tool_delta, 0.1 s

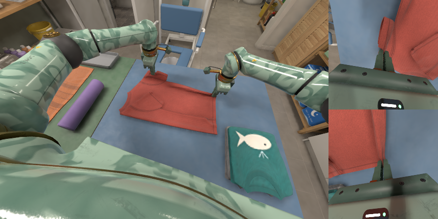R 270 470 368, 2 100 5, 20 -5 98, 4. L -64 431 494, 1 100 7, -20 7 -98, 4. Base. Camera 1302, 0 87 50, 100 0 0

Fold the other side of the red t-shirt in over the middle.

R500495494496500500501 L500516484502501500496 B500500500
